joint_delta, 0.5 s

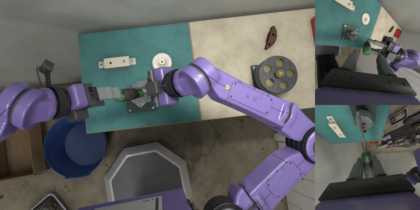R joints 89 65 106 122 100 72 122, 430 -87 197, 6 73 -68, -100 0 -9, 30. L joints 128 41 79 110 117 66 51, 424 -14 274, 6 -64 -77, 8 -76 64, 56. Torso joints 689. Camera 320 -127 930, 9 -1 -100, -19 -98 -1

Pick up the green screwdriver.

R500500500500500500501471 L460437475504471411562500
